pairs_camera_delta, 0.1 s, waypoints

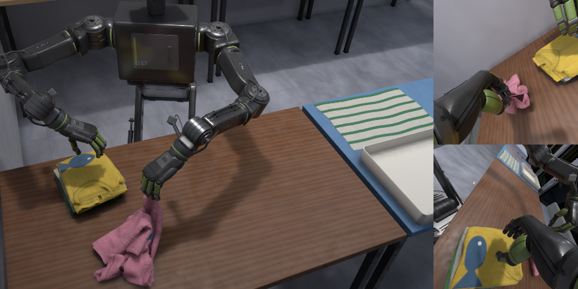R -407 18 1410, -4 74 67, 98 -9 16, 45, tips 15 17 125, 21 77 126, 4 77 125, -13 78 121, -27 79 109. L -182 131 1282, -18 78 60, 81 -22 54, 0, tips 16 -42 122, 21 -56 124, 4 -56 125, -12 -54 121, -28 -56 110. Base. Camera 1138, 6 -73 -68

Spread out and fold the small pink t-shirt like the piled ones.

R: position x=+0 y=+0 z=+0 rotation rx=+0.1 ry=-0.2 rz=-0.2 grip=-1 thumb thumb_x=+0 thumb_y=-1 thumb_z=+0 index index_x=+0 index_y=+0 index_z=+0 middle middle_x=+0 middle_y=+0 middle_z=+0 ring ring_x=+0 ring_y=+1 ring_z=+0 little little_x=+0 little_y=+1 little_z=+0 | L: position x=+18 y=-23 z=-32 rotation rx=-0.6 ry=-4.6 rz=-2.2 thumb thumb_x=+1 thumb_y=-4 thumb_z=-1 index index_x=+0 index_y=+3 index_z=-1 middle middle_x=+0 middle_y=+1 middle_z=+0 ring ring_x=-1 ring_y=-1 ring_z=+0 little little_x=+0 little_y=+0 little_z=+0 | base forward=+0 left=+0 turn_left=+0.0
